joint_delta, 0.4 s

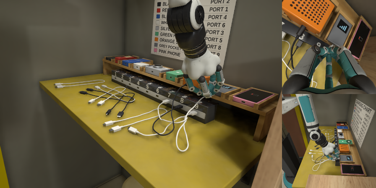R joints 36 61 107 136 26 -60, 570 -279 115, 57 -5 -82, -29 -94 -15, 9, tips 0 -12 146, 9 -3 146, 6 10 146, -8 11 146, -12 -4 146. Torso joints 964. Base. Camera 28 -582 300, 62 71 -34, 77 -64 5

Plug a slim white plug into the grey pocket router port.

R495498489474476510491t500502499i498501499m498497498r502497498l503502499 B500500500
